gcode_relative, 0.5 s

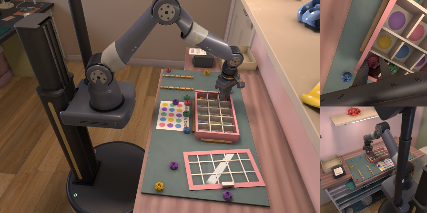R 608 78 49, 3 4 -100, -71 -70 -5, 28. Base. Camera 391 -794 734, -8 75 -66, 99 10 0

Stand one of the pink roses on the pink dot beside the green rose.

G91 G1 X0.3 Y0.7 Z-4.1 A-1.7 B1.8 C0.0 S26.5
